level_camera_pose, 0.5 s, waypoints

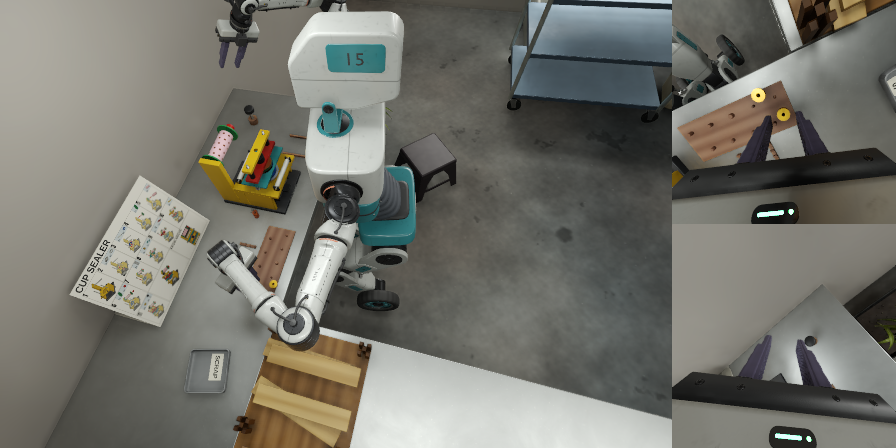R -464 898 1124, -50 86 4, 78 44 45, 46. L -384 1151 382, 0 100 0, -51 0 -86, 44. Base. Camera 1209, -8 89 46, 100 9 0
R384724531450586504578544545046 L404788346500600500449500414044 B500500500

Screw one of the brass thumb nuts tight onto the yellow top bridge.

L404797346500600500450500414044
